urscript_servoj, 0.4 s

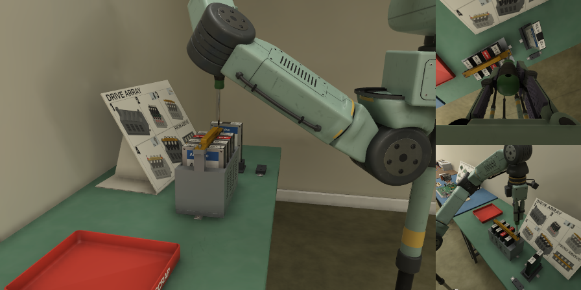R joints -16 119 61 85 60 115 -58, 591 -262 336, 1 -5 -100, -45 -89 4, 31. Torso joints 607. Base. Camera 406 682 385, 19 -95 -27, -98 -20 1
servoj([-0.2788, 2.0785, 1.0576, 1.4795, 1.0455, 2.0116, -1.0078])
rq_move(190)
set_torso([0.607])
set_base([0.000, 0.000, 0.0000])

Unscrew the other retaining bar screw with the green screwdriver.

servoj([-0.2828, 2.0680, 1.0481, 1.4823, 1.0589, 2.0148, -0.0066])
rq_move(253)
